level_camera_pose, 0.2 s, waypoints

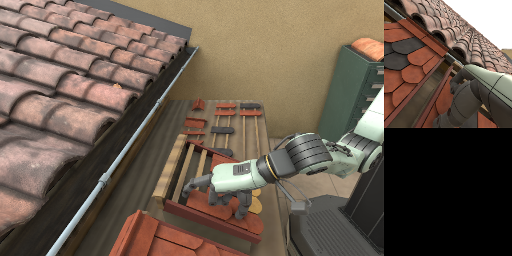R 21 484 338, -30 95 5, -94 -31 16, 82, tips 20 -2 149, 27 50 76, 5 149 145, -13 45 71. Base. Camera 1468, -6 55 83, 99 10 0
R505621334470595505406469516082t500500500i500500500m500500500r500500500 B500500500

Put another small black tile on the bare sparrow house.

R507615338472596506405472516082
